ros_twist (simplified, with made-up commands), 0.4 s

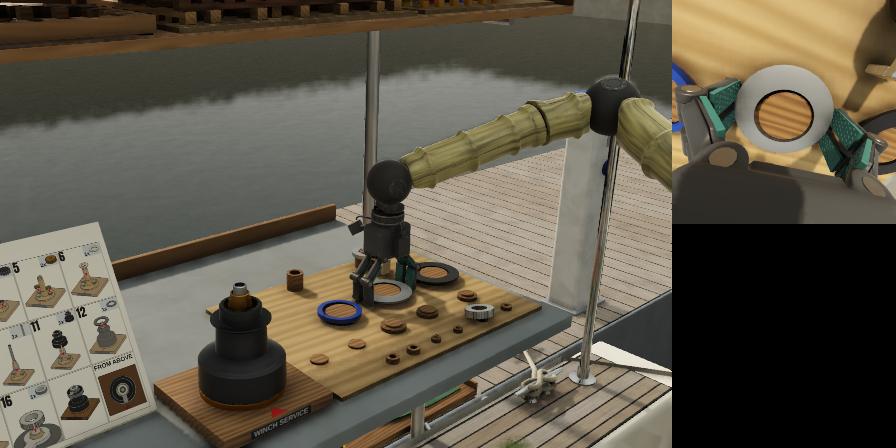R 755 -272 16, 0 0 -100, -38 -92 0, 105. Camera 210 1055 684, 42 -84 -34, -89 -45 1

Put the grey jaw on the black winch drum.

twist: {linear: {x: 0.002, y: 0.013, z: 0.056}, angular: {x: 0.00, y: 0.00, z: 0.00}}
gripper: {position: 0.100}
